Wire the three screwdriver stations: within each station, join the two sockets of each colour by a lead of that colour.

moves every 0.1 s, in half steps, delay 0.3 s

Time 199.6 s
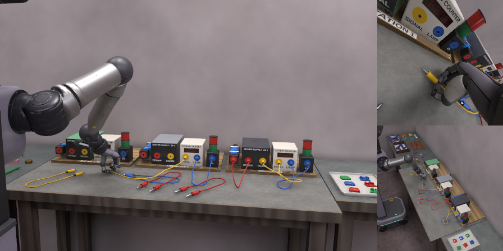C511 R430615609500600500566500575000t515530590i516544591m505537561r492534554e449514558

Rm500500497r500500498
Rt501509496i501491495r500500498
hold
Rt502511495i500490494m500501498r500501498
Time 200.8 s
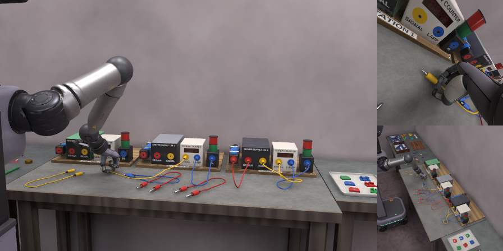C511 R430615609500600500566500575000t514531590i516543592m506538553r492535548e449514558

R512432497500514500500
R525406492500528500500e513448454
R557394484499548498500e524446439
R588400475497564499500
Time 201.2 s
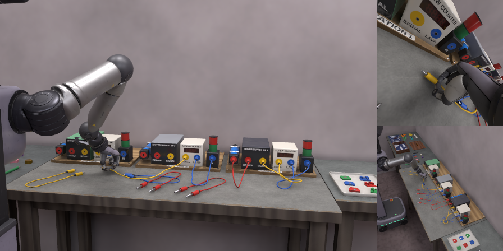C511 R430612609500600500567500574000t513531590i516543592m506538553r492536548e450512558

R618424469497576499500
R636452465497582499500
R647480464497586499500
R650502469497586499500
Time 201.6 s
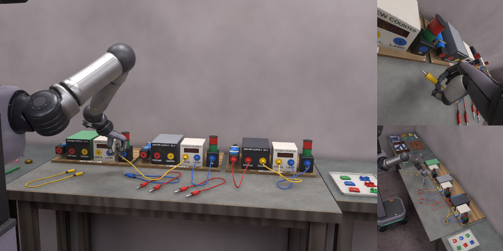C511 R440596607500600500585500553000t513531590i516543592m506538553r492536548e453504549

R650522484497582499500
R646536502497576499500
R619548524497562499500
R585550541499546498500
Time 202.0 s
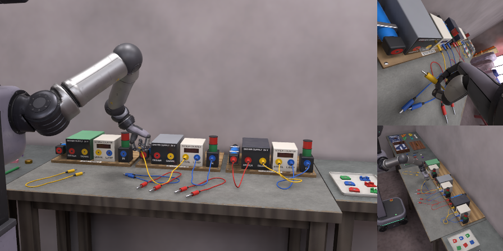C511 R464593601499600499600501508000t513531590i516543592m506538553r492536548e459504542

R547542542499526498500
R524530535
R509516522501504497500
R501508511
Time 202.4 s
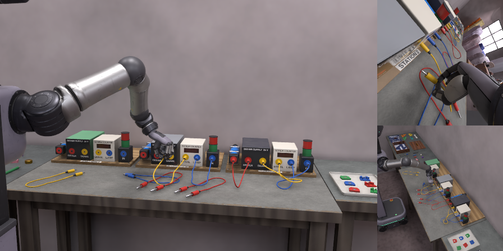C511 R483601605498600497596501473000t513531590i516543592m506538553r492536548e460513548

hold
R498500501
hold
hold
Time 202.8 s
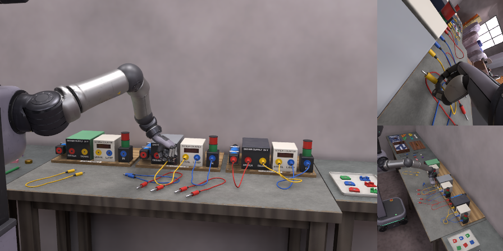C511 R486604609499600497595500470000t513531590i516543592m506538553r492536548e458519553

hold
R499496507502500499500
R499494516504502500500
R500496522
R501496524
R501498524
R500496522
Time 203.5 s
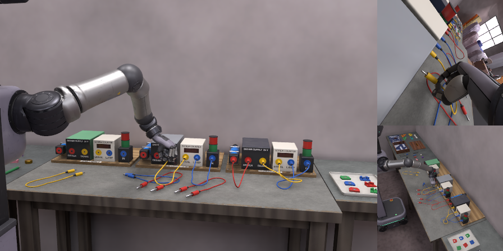C511 R486604610500600498595500470000t513531590i516543592m506538553r492536548e457519554

R501498515
hold
hold
hold
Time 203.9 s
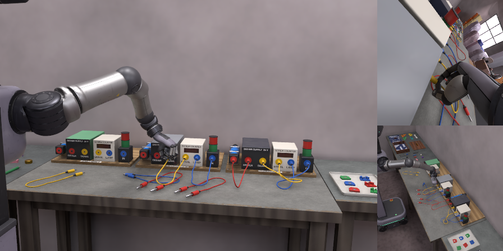C511 R486604615499600499595501469000t513531590i516543592m506538553r492536548e456522557

R498498510t503514492i503486490r500500499
R497498517t504516491i504485489
R495496522t504516490
R495496522
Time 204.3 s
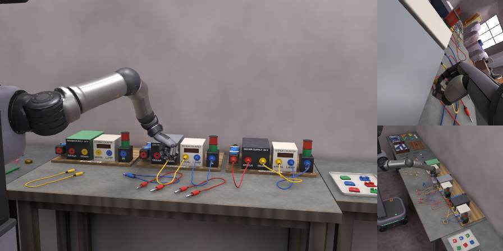C511 R486604615499600499595500469000t513531590i516543592m506538553r492536548e455522557

R494496525i504484488
R496496524
R495496522
R495494518502498499500
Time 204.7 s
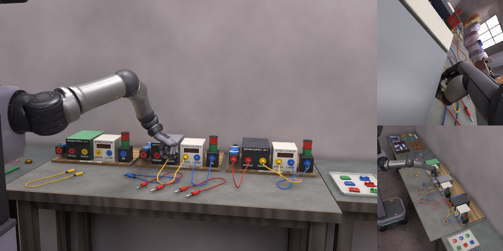C511 R486604617499600499595500469000t512532590i516543592m506538553r492536547e454524559

hold
hold
R496496511
R500496504
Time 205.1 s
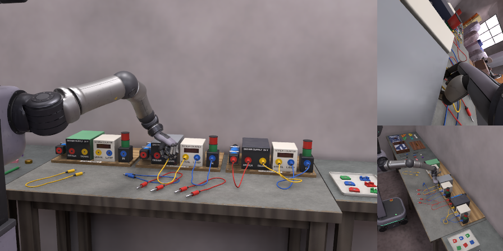C511 R486604618499600499595500468000t512532590i516544592m506538553r492536547e453525560

R500496500
R499498498
R499498498
hold
hold
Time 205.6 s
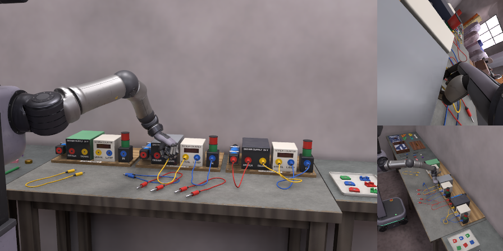C511 R486604618499600499595500469000t512532590i516544592m506538553r492536547e454525559

hold
R499496498t504514491i503486489r500500501
R499492498t503505496i501496495m500499504r500499504
R497476495500494500500t502495499i499508498m500498505r500499506
R491458486501486502500t502491501i499513500m500499507r500500506
R474438470501466506500t502490501i499513500m500500503r500499505
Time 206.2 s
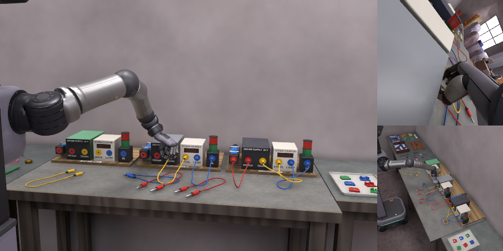C511 R486604618500600499595500469000t512532590i516543592m506538553r492536547e454524559

R456432450501444511500t501494501i499507501m500500502
R434444432501420515500t500498500m500500503r500499502
R418464422500402518500
R406494417496390520500
